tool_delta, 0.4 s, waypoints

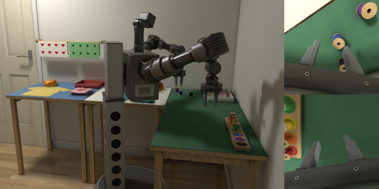R 387 424 1444, 0 100 0, -97 0 -23, 51. L 314 479 2214, -1 100 0, 81 1 58, 50. Base. Camera 1332, 0 25 97, 100 -1 0

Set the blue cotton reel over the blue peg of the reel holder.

R500500500 L493520532499499501500 B500500500
